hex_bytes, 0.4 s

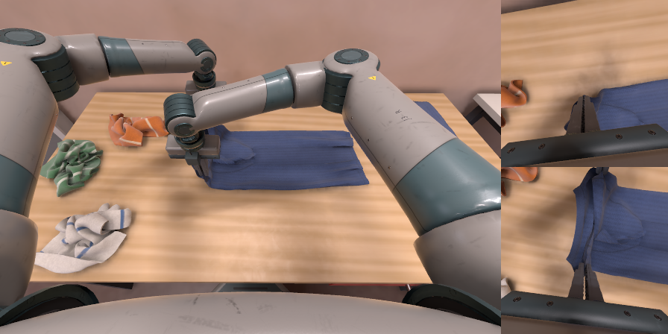R -149 543 360, -3 99 13, 100 3 1, 5. L -145 545 597, -3 99 11, 100 3 1, 3. Base. Head 0 55. Camera 1431, 0 82 57, 100 0 0

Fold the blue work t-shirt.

8229A263D87981080AF3282D99564E86B84080AFFF800800800800800
